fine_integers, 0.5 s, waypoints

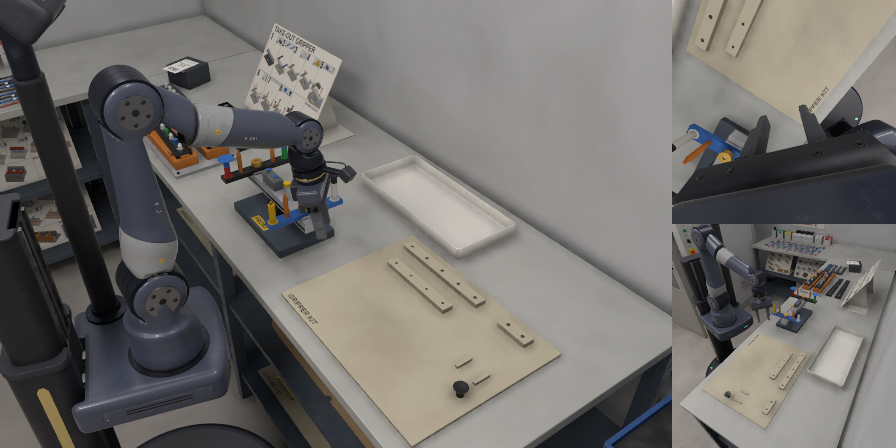R 418 72 187, 14 -6 -99, -42 -91 -1, 44. Camera 144 -961 972, 23 77 -59, 95 -30 -3
41843,7163,18695,30350,-6722,2330,4403

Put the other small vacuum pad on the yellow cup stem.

49203,-10552,14435,30236,-6832,2466,4403
